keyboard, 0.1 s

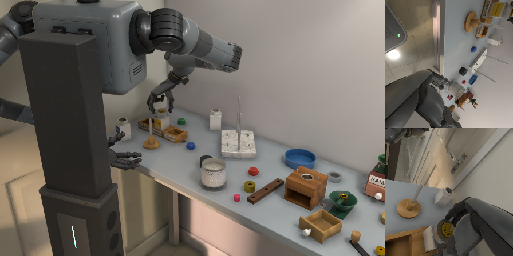R -133 707 1598, 0 100 0, -100 0 -7, 55, tips 17 11 124, 27 82 125, 6 82 124, -13 40 67. L -215 675 1211, 93 -35 -12, -37 -90 -24, 96, tips 17 13 122, 29 -106 123, 6 -107 125, -18 -107 121. Base. Camera 818, 0 45 90, 100 0 0

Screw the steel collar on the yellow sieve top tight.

R> f1 s1 q11 x1
